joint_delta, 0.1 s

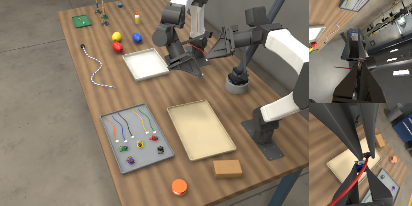R joints 46 16 84 57 52 76, 242 90 203, -23 65 -72, 44 73 52, 21. L joints 92 -33 125 34 157 -8, 211 88 265, 91 -35 -22, 41 64 65, 11. Camera 643 844 834, -21 -70 -68, -95 30 -2

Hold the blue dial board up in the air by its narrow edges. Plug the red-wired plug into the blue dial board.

R500499501499500500495 L500500500500500500496
